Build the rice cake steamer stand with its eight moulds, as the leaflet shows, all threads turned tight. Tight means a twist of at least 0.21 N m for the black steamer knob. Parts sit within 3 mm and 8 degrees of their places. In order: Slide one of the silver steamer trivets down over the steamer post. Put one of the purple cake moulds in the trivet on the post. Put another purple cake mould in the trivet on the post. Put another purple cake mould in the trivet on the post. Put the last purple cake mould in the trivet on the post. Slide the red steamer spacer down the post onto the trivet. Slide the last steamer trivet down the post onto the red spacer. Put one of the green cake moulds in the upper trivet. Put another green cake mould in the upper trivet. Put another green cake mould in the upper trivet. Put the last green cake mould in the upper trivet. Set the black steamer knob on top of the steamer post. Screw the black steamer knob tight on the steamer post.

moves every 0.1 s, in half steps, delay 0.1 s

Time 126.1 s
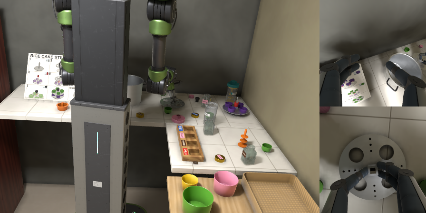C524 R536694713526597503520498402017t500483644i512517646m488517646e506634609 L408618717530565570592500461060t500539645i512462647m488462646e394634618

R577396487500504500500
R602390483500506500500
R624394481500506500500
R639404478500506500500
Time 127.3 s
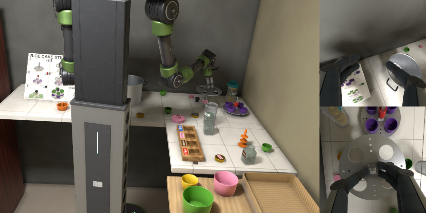C524 R600666704525597501510498401017t500483644i512517646m488517646e529627626 L408618717530565570592500461060t500539645i512462647m488462646e394634618

R663496475
R653496474500506500500
R635494478500506500500
R612496480
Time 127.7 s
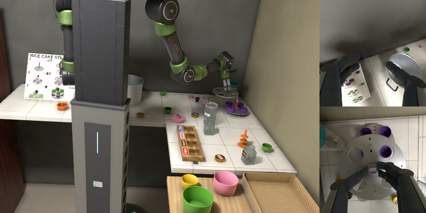C524 R626667700525597500507498400017t500483644i512517646m488517646e545619632 L408618717530565570592500461060t500539645i512462647m488462646e394634618

R582504485500504498500
R553512489
R527512494
hold
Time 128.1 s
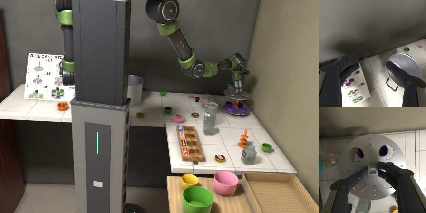C524 R639668698525597499505498400017t500483644i512517646m488517646e553614634 L408618717530565570592500461060t500539645i512462647m488462646e394634618

hold
hold
hold
hold
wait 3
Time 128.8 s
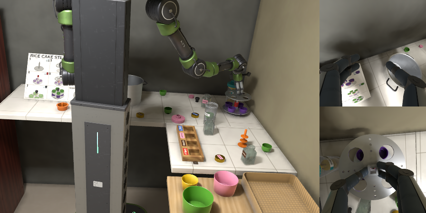C524 R640669698526597499505498400017t500483644i512517646m488517646e554613634 L408618717530565570592500461060t500539645i512462647m488462646e394634618

R494494497
hold
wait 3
R498500498
R498504498498500500500t500513496m500487496
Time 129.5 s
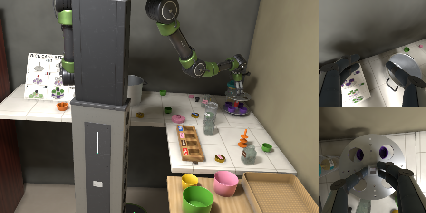C524 R640669698526597499505498400017t500483644i512517646m488517646e553614634 L408618717530565570592500461060t500539645i512462647m488462646e394634618

R498508498496502500500
R498510498494502499500
R498510500
R500510498
